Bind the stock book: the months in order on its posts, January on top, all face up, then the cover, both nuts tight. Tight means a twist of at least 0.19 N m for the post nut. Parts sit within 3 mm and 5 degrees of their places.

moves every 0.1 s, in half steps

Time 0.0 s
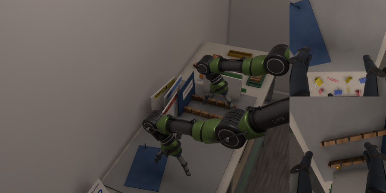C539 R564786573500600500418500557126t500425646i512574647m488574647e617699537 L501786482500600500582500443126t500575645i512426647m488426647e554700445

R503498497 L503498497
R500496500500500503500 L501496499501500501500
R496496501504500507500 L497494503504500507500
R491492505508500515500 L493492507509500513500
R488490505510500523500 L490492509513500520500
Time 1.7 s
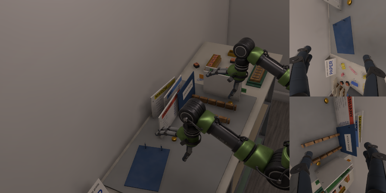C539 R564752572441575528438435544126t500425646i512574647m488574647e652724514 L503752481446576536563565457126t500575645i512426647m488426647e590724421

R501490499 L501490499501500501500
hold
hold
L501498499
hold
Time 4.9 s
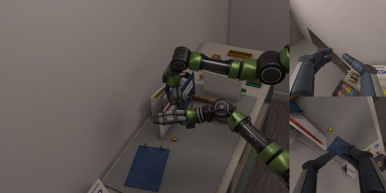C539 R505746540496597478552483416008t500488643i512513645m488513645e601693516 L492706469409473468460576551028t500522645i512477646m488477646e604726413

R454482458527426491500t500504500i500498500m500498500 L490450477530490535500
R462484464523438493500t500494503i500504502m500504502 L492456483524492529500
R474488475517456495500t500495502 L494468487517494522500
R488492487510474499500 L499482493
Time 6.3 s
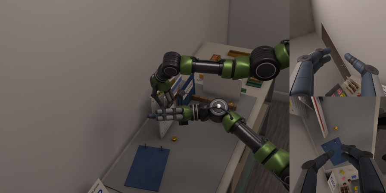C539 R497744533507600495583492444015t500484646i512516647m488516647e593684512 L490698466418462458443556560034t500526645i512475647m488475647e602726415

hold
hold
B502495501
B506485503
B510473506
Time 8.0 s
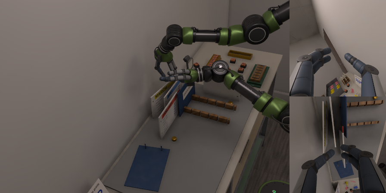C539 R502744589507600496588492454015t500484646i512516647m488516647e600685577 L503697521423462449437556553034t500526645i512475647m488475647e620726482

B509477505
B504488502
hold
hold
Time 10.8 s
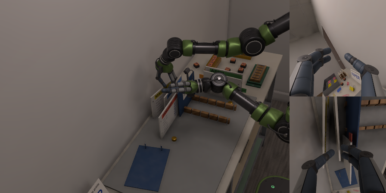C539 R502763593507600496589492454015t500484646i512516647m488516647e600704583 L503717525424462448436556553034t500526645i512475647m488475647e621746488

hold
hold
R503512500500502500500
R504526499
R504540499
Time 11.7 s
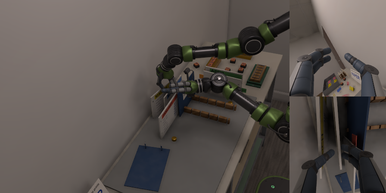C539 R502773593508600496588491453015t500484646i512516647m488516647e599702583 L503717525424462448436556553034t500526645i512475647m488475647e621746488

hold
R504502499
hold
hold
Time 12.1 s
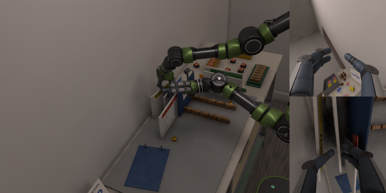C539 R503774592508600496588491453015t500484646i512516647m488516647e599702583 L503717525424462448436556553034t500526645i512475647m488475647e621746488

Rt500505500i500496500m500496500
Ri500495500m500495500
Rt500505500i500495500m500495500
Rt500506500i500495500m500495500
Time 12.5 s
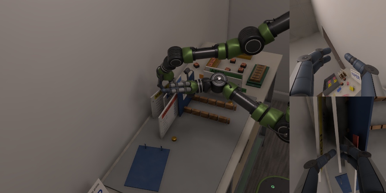C539 R502774593508600496588492453007t500488646i512512647m488512647e599702583 L503717525424462448436556553034t500526645i512475647m488475647e621746488

Rt500505500i500495500m500495500
Rt500501500i500494500m500494500
Rt500505497i500496498m500496498
Rt500514493i500490495m500490495
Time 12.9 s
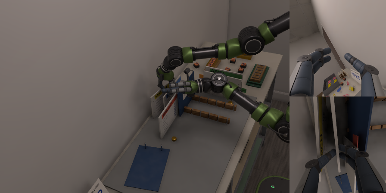C539 R502774593508600496588492453003t500489646i512509648m488509647e599702583 L503717525424462448436556553034t500526645i512475647m488475647e621746488

Rt500522488i500486492m500486492
Rt500522488i500484492m500484492
R503494500i500483492
R504486499
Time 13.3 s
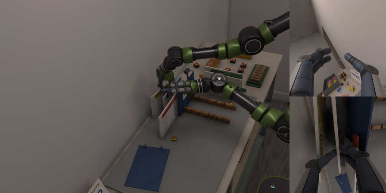C539 R502775593508600496588491453000t500492645i512509646m488509646e599702583 L503717525424462448436556553034t500526645i512475647m488475647e621746488

R504472499
R503446500498502501500m500484492 L502502499500498500500
R497418500494504502500 L499512496502496499500
R490394497488512504500 L493532490504490495500
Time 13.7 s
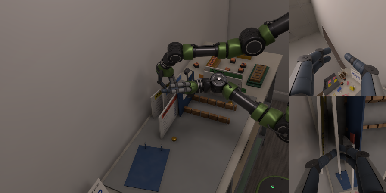C539 R502767592507600495587491452000t500492645i512509647m488508646e600704583 L503718525424462447436556552034t500526645i512475647m488475647e621746488

R483380493480518507500 L486554483504484492500
R476364490474526511500 L484576477505478489500
R473350490468530513500 L483590473505474487500
R477346492465528513500 L490596473503472488500
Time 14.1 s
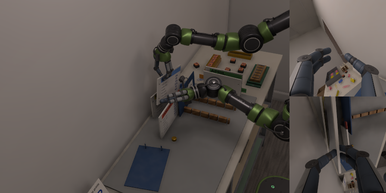C539 R498745590499598480581489442000t500492645i512509647m488508646e598700585 L500730521429468438433559546034t500526645i512475647m488475647e617745491

R483348497464524511500 L497596475500474490500
R488352501464516511500 L509594481496478491500
R493352505464512511500 L516592488490482490500
R498346504463504514500 L527590500483486490500
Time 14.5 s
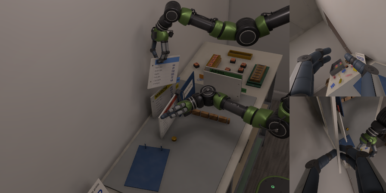C539 R494718590488591460574481436000t500492645i512509647m488509646e595693590 L500747517436470429431564535034t500526645i512475647m488475647e613744494

R500344500462498515500 L533588516476490490500
R500348483460490516500 L537566538473498493500
R499362464458484518500 L534538557471504494500
R494376433457482519500 L525496576472508495500
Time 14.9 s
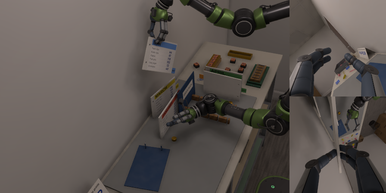C539 R493692587482577439579474444000t500492645i512509647m488509646e592685596 L506760522437462432434572522034t500526645i512475647m488475647e612743498

R488390408452482519500 L515460586474510499500
R482400390451486518500 L507432581480510502500
R478410388448490517500 L504422564481510504500
R473410397446498517500 L504420536481510504500
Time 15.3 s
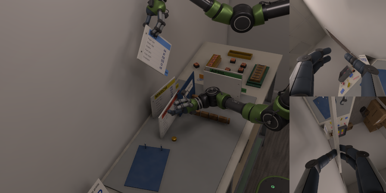C539 R490673569481555418586470460000t500492645i512509647m488509646e590680595 L507751537433453442435574515034t500526645i512475647m488475647e611742502

R468412410441506518500 L504428509480512502500
R457422433433518516500 L503440480481518501500
R449446450428526512500 L499446464488524501500
R449496460428532502500 L489436461502530503500
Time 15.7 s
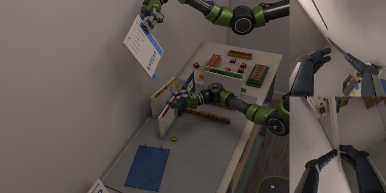C539 R482659555471518406587464466000t500492644i512509647m488509646e590682591 L507740536428448454436575514034t500526645i512475647m488475647e616744495

R455544461435534492500 L480418472519534506500
R467588450444530481500 L470396489535534512500
R478608442454524477500t500519490i500482491m500482491 L467384502543532516500
R490596448466518480500 L472396505538526515500
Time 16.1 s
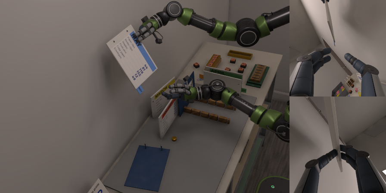C539 R474670547454489412576445467000t500492644i512509646m488510647e595695585 L502723533423451460437567539034t500526645i512475647m488475647e620745490

R499568464478512486500 L484424504527518510500
R503534480 L494458502
hold
R504500499 L504494502501500502500
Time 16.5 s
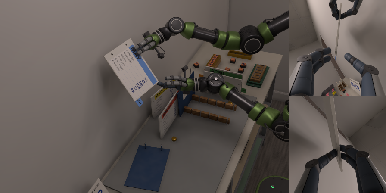C539 R473679542449484416571437469000t500492644i512509646m488510647e598700582 L499714533422452460438559552034t500526645i512475647m488475647e618745490

hold
hold
hold
hold
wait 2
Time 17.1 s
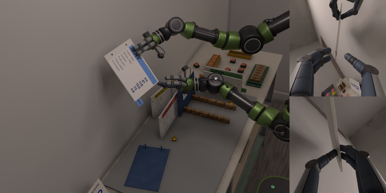C539 R473679542449484416571437469000t500492644i512509646m488510647e598700582 L499714533422452460438559552034t500526645i512475647m488475647e618745490

R506496501 L504498502
L505498504
hold
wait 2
Rt500518491m500481490 L498492497
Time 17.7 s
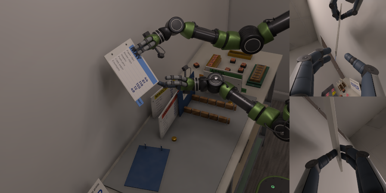C539 R473679542449484416571437469000t500492644i512509646m488510647e598700582 L499714534422452460438559552034t500526645i512475647m488475647e618745490

L491486494500498503500
L479478488
L471472484500496503500
L465468478
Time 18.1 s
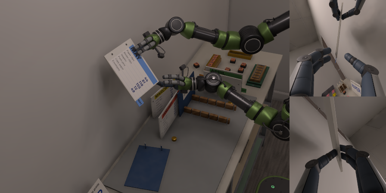C539 R473679542449484416571437469000t500492644i512509646m488510647e598700582 L496711532423451459436558551034t500526645i512475647m488475647e616745492

L465470478
L470476482
R506496501 L480482490
L491490494
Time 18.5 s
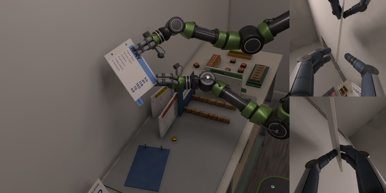C539 R473679542449484416571437469000t500492644i512509646m488510647e598700582 L490707529424451459436558550034t500526645i512475647m488475647e612744493

hold
hold
hold
Lt500495500i500505500m500505500
hold
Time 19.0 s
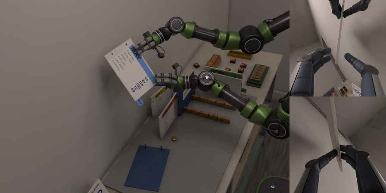C539 R473679542449484416571437469000t500492644i512509646m488510647e598700582 L489706528423451459436558550032t500525645i512476647m488476647e612744493

Lt500495500i500505500m500505500
Lt500495500i500505500m500505500
Lt500495500i500505500m500505500
Rt500517492m500480490 Lt500495500i500505500m500505500
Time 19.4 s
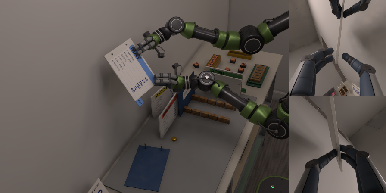C539 R473679542449484416571437469000t500492644i512509646m488510647e598700582 L489706528423451459436558550019t500519645i512482647m488482647e612744493

Lt500495500i500505500m500505500
Lt500495500i500505500m500505500
Lt500495500i500505500m500505500
Lt500495500i500505500m500505500
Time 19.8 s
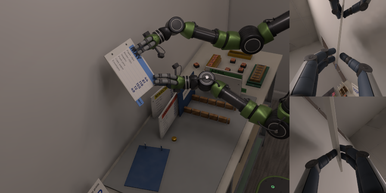C539 R473679542449484416571437469000t500492644i512508646m488509647e598700582 L489706528423451459436558550008t500513645i512488647m488488647e612744493

Lt500495500i500505500m500505500
Lt500495500i500505500m500505500
Lt500496498i500503498m500503498
Lt500488494i500509496m500509496
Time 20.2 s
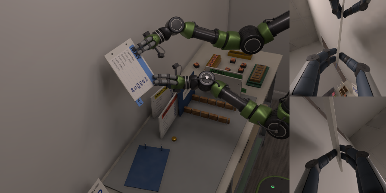C539 R473679542449484416571437469000t500492644i512508646m488509647e598700582 L489706528423451459436558550003t500510646i512490647m488490647e612744493

Lt500481489i500515492m500515492
Lt500479488i500517492m500517492
Li500517492m500517492
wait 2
Rt500509496i500491496m500489495
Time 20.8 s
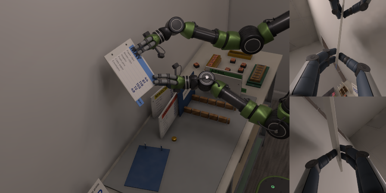C539 R473679542449484416571437469000t500492644i512508646m488509647e598700582 L489706528423451459436558550000t500508644i512491646m488491646e612744493

Rt500501500i500499500m500499500
Rt500498500i500501500m500501500
Rt500497500i500503500m500503500
Rt500497499i500504499m500504499
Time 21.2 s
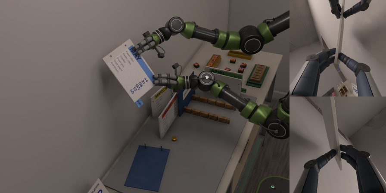C539 R473679542449484416571437469006t500488645i512511647m488512647e598700582 L489706528423451459436558550000t500508644i512490647m488491646e612744493

Rt500493500i500508500m500508500 Lt500481490i500518491
Rt500482500i500516500m500515500 L503496500498500501500
Rt500476500i500521501m500521500
Rt500466498i500526500m500526500
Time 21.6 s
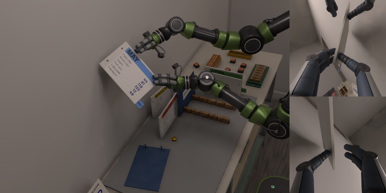C539 R473679542449484416571437469042t500469645i512527647m488528647e598700582 L489706528423451459436558550000t500507644i512490647m488491646e612744493

Rt500461496i500528500m500528500
Rt500471499i500529499m500529499
Rt500481501i500525500m500528499 Lt500483491i500519490m500519491
Rt500485502i500524500m500525499
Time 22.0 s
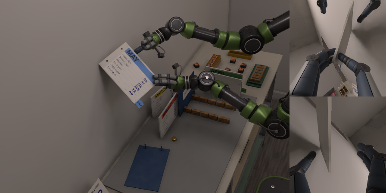C539 R473679542449484416571437469111t500434644i512560647m488562647e598700582 L489706528423451459436558550000t500507644i512490647m488490647e612744493

Rt500490502
Ri500510499
Rt500498500
R504498502
R505498504
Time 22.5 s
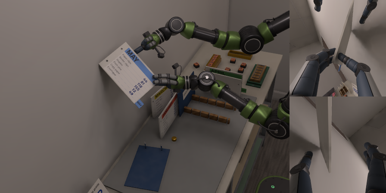C539 R473679542449484416571437469126t500425645i512574647m488574646e598700582 L489706528423451459436558550000t500507644i512490647m488490647e612744493

R510500510
R517502520
R526508536502500499500 L503496498
R531516549503498498500 L500494493498498501500
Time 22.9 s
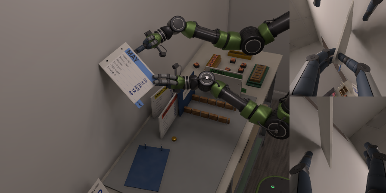C539 R476680546448484416571437468126t500425645i512574647m488574646e599702583 L489706528423451459436558550000t500507644i512490647m488490647e612744493

R530542555511496492500 L495488476494496499500
R520572552524494485500 L488480452487492499500
R514604547535490477500 L481474425482486498500t500484492i500520490m500519490
R512622541543486471500 L475472407479484498500
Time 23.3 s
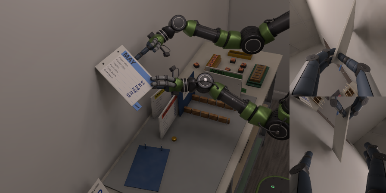C539 R479694555451502413566435462126t500425645i512574647m488574646e601704588 L487703519425448459434562541000t500507644i512490647m488490647e612744492

R518628539550480467500 L475476393475482496500
R530630542558474464500 L475486380470482492500
R541616544560468464500 L482506375464484484500
R549594541563464467500 L487532379462488478500
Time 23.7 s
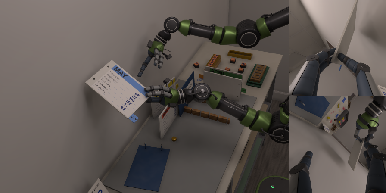C539 R484718563470540413560437450126t500425645i512574647m488574646e597697591 L482702499425446461435573522000t500507644i512490647m488490647e612745488

R550560528563460475500 L495564393462494471500
R544530513562458483500 L499598410463502462500
R534506496556458492500 L506622429465508458500
R523494481549460499500 L511634450471514457500t500485493m500521489
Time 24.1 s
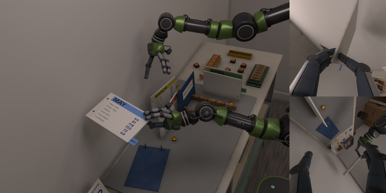C539 R491724565495571429567450446126t500425645i512574647m488574646e592687588 L481720483414457474454589504000t500507644i512490647m488490647e620746483

R516494464543460506500 L517638468477520457500
R512502447540458508500 L522640482482526458500
R508516433535456512500 L522630489488532462500
R508534423532456514500 L519610496492536469500
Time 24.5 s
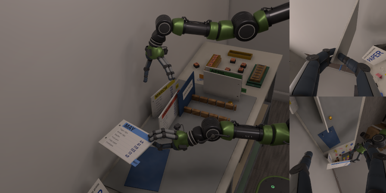C539 R492726556507585448583466455126t500425645i512574647m488574646e590682580 L484745480403478492478598500000t500507644i512490647m488490647e628746482

R507550414527458517500 L513586498497538475500
R504564406524460523500 L507560500501542484500
R501572406520464525500 L502542499504544492500
R496572409518468529500 L498526497504546499500
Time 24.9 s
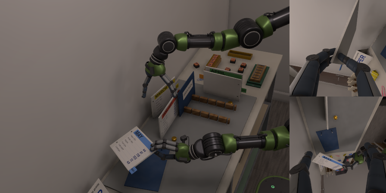C539 R492738540506593464595483473126t500425645i512574647m488574646e591684569 L484757480402488517488599505000t500507644i512490647m488490647e628746482

R492566417516472533500 L493522493503548505500
R486562426516476536500 L490528490501550509500
R486562439518480536500 L488536487499552513500
R485558459523482535500 L487546485496552515500
